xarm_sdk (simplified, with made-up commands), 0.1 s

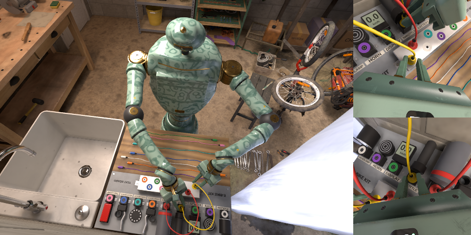R 690 65 62, 48 39 -79, 65 -76 1, 23. L 584 137 67, 40 -46 -79, -76 -65 -1, 23. Base. Camera 823 40 997, -55 -5 -83, -13 99 3
right.set_servo_cartesian([690.1, 65.3, 62.2, 179.1, -38.0, 40.9])
right.set_gripper_position(180)
left.set_servo_cartesian([584.1, 136.8, 66.8, -179.5, -37.6, -49.8])
left.set_gripper_position(180)
base.move(0.0, 0.0, 0.0)

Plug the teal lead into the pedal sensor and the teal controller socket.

right.set_servo_cartesian([690.5, 65.0, 60.4, 179.1, -38.0, 40.9])
left.set_servo_cartesian([584.3, 137.2, 64.9, -179.4, -37.6, -49.9])
